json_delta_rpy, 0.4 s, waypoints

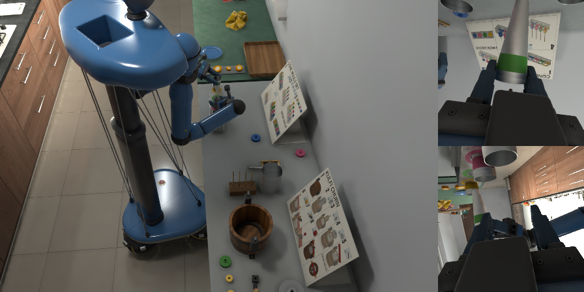R 379 -84 195, 16 87 -47, -98 18 0, 58. L 495 32 209, 45 -75 -49, 88 46 12, 44. Base. Camera -688 -1220 1587, 46 48 -75, 72 -69 0

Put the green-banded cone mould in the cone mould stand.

{"right": {"position": {"x": 0.1, "y": 0.0, "z": 0.0}}, "left": {"position": {"x": -5.4, "y": -1.5, "z": -23.9}, "rotation": {"roll": -4.3, "pitch": 5.2, "yaw": 7.2}, "grip": 0.33}, "base": {"forward": 0.2, "left": 0.0, "turn_left": 0.0}}
